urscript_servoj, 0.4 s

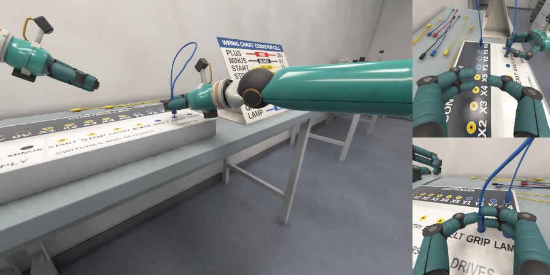R joints 78 36 -61 82 44 -11 111, 659 90 886, 57 79 -24, 81 -58 0, 5, tips 0 -13 130, 12 7 130, -12 11 131. L joints 59 79 -38 94 117 -34 51, 630 264 935, 58 -64 -50, -74 -67 1, 17, tips 0 17 130, 12 -17 131, -12 -17 131. Torso joints 418. Base. Head 0 23. Camera 193 0 986, 92 0 -39, 0 -100 0
servoj([1.3552, 0.6354, -1.0655, 1.4262, 0.7717, -0.1888, 1.9356]) # right
rq_move(245) # right
set_thumb([0.000, -0.013, 0.130]) # right
set_index([0.012, 0.007, 0.130]) # right
set_middle([-0.012, 0.011, 0.131]) # right
servoj([1.0325, 1.3849, -0.6650, 1.6383, 2.0368, -0.5972, 0.8849]) # left
rq_move(220) # left
set_thumb([0.000, 0.017, 0.130]) # left
set_index([0.012, -0.017, 0.131]) # left
set_middle([-0.012, -0.017, 0.131]) # left
set_torso([0.418])
set_base([0.000, 0.000, 0.0000])
set_head([0.0007, 0.4010])

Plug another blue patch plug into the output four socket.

servoj([1.3442, 0.6234, -1.0768, 1.4005, 0.7702, -0.1659, 1.9247]) # right
rq_move(255) # right
set_thumb([0.000, 0.005, 0.116]) # right
set_index([0.012, -0.006, 0.121]) # right
set_middle([-0.012, -0.007, 0.121]) # right
servoj([1.0342, 1.3830, -0.6651, 1.6352, 2.0370, -0.5991, 0.8838]) # left
set_index([0.012, -0.017, 0.130]) # left
set_base([0.000, 0.000, 0.0001])
